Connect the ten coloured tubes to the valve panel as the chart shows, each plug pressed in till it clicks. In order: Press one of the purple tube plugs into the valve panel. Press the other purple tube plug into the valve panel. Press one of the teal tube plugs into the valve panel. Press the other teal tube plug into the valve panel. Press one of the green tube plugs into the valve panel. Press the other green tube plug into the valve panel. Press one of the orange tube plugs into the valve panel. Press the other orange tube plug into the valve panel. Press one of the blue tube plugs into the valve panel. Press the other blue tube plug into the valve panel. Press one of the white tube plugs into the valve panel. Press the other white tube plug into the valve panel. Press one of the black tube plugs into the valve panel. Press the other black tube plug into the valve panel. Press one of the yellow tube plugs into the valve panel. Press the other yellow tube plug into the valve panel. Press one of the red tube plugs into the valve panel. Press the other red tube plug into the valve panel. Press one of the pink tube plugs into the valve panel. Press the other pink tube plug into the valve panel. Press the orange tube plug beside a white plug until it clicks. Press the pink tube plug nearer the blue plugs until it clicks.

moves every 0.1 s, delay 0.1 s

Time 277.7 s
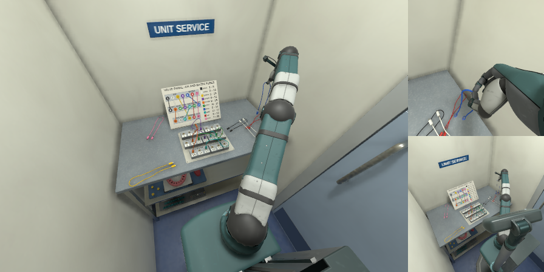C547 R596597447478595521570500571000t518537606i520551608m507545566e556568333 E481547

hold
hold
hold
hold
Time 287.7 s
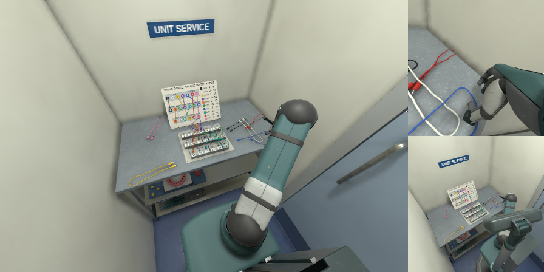C547 R609668413482595525580500560031t515515609i516578610m506543574e563562324 E481547

R457515478498494499500t502511497i502490498
R459514479499494499500t500502499i500498499
R468511484499495500500t500503499i500498499m501500498
R478507490499496500500t500505500i500496500m501500500
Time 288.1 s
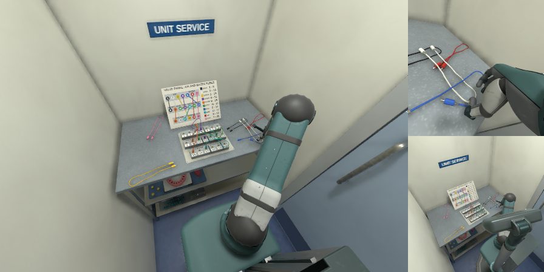C547 R593674404482596522575499566019t517523606i517571607m506543574e558557322 E481547

R488504496t500498500i501497500
R495502499t500500501i500497500
Rt501502500i500498500
Rt501504500
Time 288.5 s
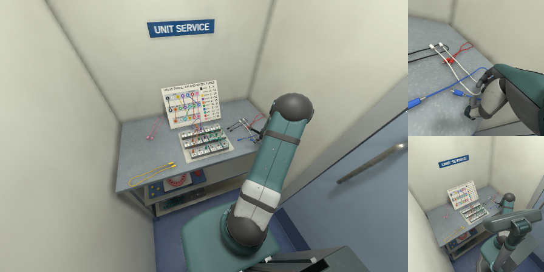C547 R589676402481596520573500568017t517523607i517567607m507543574e556556322 E481547

Ri500500501
R498501502t500502499i500497499
R492506507500498500500t500499500i500499500
R488511511500497500500t500502499i501497499m499500499
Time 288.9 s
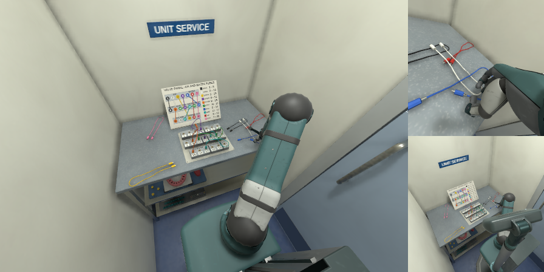C547 R588676403481596520573500568012t517528606i517565607m507543574e556556322 E481547

R487515512500497500500t500501500i500501500m499500501
R490516510500497500500
R494517505
R497514502
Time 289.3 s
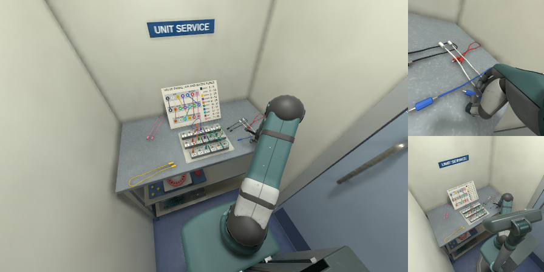C547 R584682407480596519570500572011t517529606i518565607m506543574e555560326 E481547

R499507501
R500502500
hold
Rt500505500i500496500
hold
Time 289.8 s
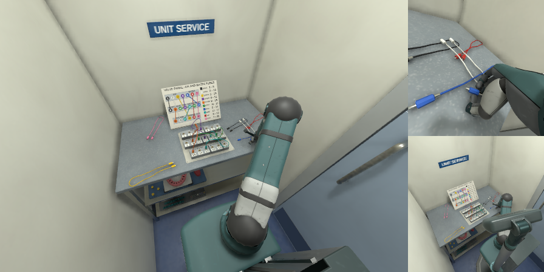C547 R583685407480596519570500572011t517529606i518566607m506543575e556563329 E481547

Ri500496500
Ri500495500
hold
Ri500495500
